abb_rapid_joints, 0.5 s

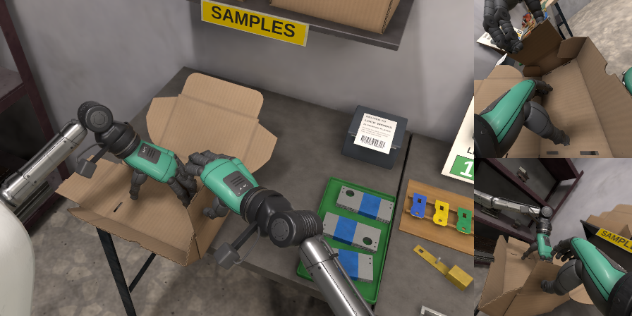R joints 51 47 -57 109 94 -28 -30, 491 17 973, 20 56 -80, 35 72 59, 59, tips 15 10 124, 21 84 125, 4 84 125, -12 85 122, -28 87 109. L joints 37 22 -20 90 61 -87 -49, 520 122 866, 1 -1 -100, -27 96 -2, 96, tips 15 12 123, 21 -105 124, 4 -107 125, -12 -107 122, -28 -104 102. Torso joints 262. Base. Camera 80 -227 1549, 64 27 -71, 42 -91 3
T_ROB_R: MoveAbsJ [51.4,46.6,-56.8,109.2,94.0,-27.9,-30.2], vmax, fine, tool0;
T_ROB_R: g_MoveTo 58.8;
T_ROB_R: Set_thumb [15.3,10.5,124.4];
T_ROB_R: Set_index [21.2,84.4,125.4];
T_ROB_R: Set_middle [3.9,84.1,125.5];
T_ROB_R: Set_ring [-12.4,84.8,121.7];
T_ROB_R: Set_little [-28.0,87.1,108.8];
T_ROB_L: MoveAbsJ [36.7,22.2,-20.0,90.4,60.8,-87.5,-49.1], vmax, fine, tool0;
T_ROB_L: g_MoveTo 96.0;
T_ROB_L: Set_thumb [15.1,12.2,122.7];
T_ROB_L: Set_index [21.2,-105.4,124.0];
T_ROB_L: Set_middle [4.2,-106.7,125.0];
T_ROB_L: Set_ring [-12.4,-106.9,121.5];
T_ROB_L: Set_little [-28.1,-104.4,102.2];
Set_torso [262.0];
Set_base [0.0,0.0,0.0];

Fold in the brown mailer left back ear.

T_ROB_R: MoveAbsJ [64.8,49.9,-55.2,108.3,95.2,-50.0,-22.3], vmax, fine, tool0;
T_ROB_R: g_MoveTo 59.8;
T_ROB_R: Set_thumb [15.4,9.9,124.3];
T_ROB_R: Set_index [21.2,84.5,125.4];
T_ROB_R: Set_middle [3.9,84.0,125.5];
T_ROB_R: Set_ring [-12.4,84.4,121.7];
T_ROB_L: MoveAbsJ [37.3,22.0,-21.4,89.1,59.6,-88.3,-48.8], vmax, fine, tool0;
T_ROB_L: Set_thumb [14.8,12.0,122.7];
T_ROB_L: Set_index [21.2,-105.5,123.9];
T_ROB_L: Set_middle [6.0,-102.4,126.7];
T_ROB_L: Set_ring [-12.5,-106.9,121.5];
